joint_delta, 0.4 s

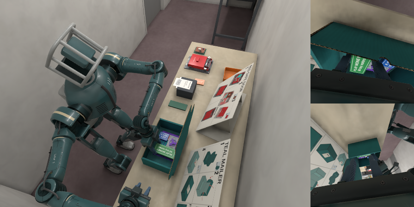R joints 102 64 -93 73 134 -91 -78, 497 -336 975, 0 66 -75, -100 0 0, 35. L joints 104 0 -104 92 81 -72 97, 453 -100 860, 37 -7 -93, 0 100 -8, 55. Torso joints 279. Base. Camera 666 -469 1833, -28 53 -80, 92 39 -6

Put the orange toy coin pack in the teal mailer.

L492499494500491505505513
